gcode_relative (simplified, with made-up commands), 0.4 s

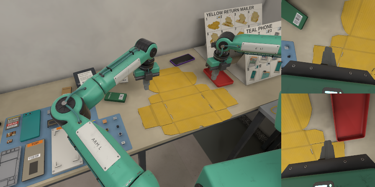R 663 -200 68, 0 0 -100, 9 -100 0, 0. L 637 173 103, 1 0 -100, 8 -100 0, 0. Base. Camera 15 308 687, 70 -12 -70, -20 -98 -3

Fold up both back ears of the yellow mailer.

T1 G91 G1 X-0.7 Y0.6 Z-5.6
T2 G91 G1 X-0.4 Y0.2 Z-12.9
